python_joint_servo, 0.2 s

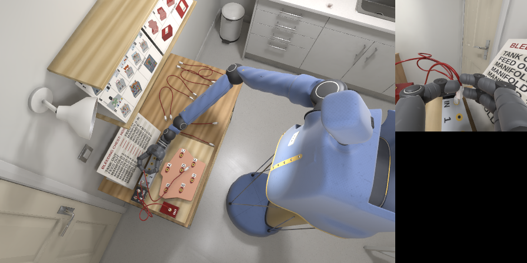R joints 54 25 -89 83 -1 15 146, 816 237 990, 24 96 -17, 97 -24 -2, 1, tips 0 -14 157, 15 6 160, -15 13 161. Torso joints 915. Base. Camera 389 439 2438, 14 -35 -93, -93 -37 0
arm.servo_j([0.947, 0.428, -1.555, 1.445, -0.022, 0.255, 2.546])
arm.gripper.move(0.001)
arm.move_thumb(0.000, -0.014, 0.157)
arm.move_index(0.015, 0.006, 0.160)
arm.move_middle(-0.015, 0.013, 0.161)
torso.move(0.915)
base.move(0.000, 0.000, 0.000)

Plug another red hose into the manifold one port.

arm.servo_j([0.893, 0.387, -1.558, 1.348, 0.040, 0.320, 2.505])
arm.gripper.move(0.000)
arm.move_thumb(0.000, -0.004, 0.152)
arm.move_index(0.015, -0.001, 0.155)
arm.move_middle(-0.015, 0.002, 0.155)
torso.move(0.916)
